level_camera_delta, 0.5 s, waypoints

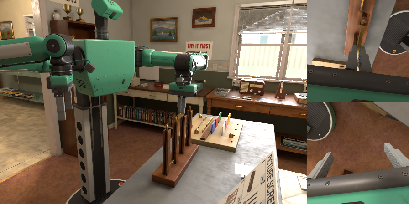R -289 207 671, 0 100 0, 20 0 -98, 110. L 126 270 885, -1 100 0, -89 -1 45, 5. Base. Camera 527, 0 25 97, 100 -1 0

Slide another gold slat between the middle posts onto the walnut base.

R500500500 L500588501500500500495 B500500500
